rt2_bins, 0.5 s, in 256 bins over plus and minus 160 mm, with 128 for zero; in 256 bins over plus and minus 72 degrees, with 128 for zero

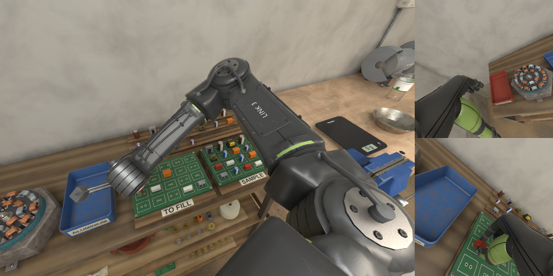R 451 -95 41, 0 1 -100, 95 -32 -1, 1, tips 15 35 124, 16 57 126, 7 45 63, -10 43 56, -22 42 51. L 462 372 329, 0 0 -100, -100 0 0, 96, tips 15 12 123, 21 -106 124, 4 -106 125, -13 -107 122, -28 -104 102. Base. Head -42 43. Camera 85 -53 546, 54 -48 -69, -66 -75 0

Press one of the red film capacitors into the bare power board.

0 129 127 122 127 126 126 255 128 128 128 128 128 128 128 128 128 128 128 128 128 128 128 128 128 128 128 128 128 0 128 128 128 128 128 128 128 128 128 128 128 128 128 128 128 128 128 128 128 128
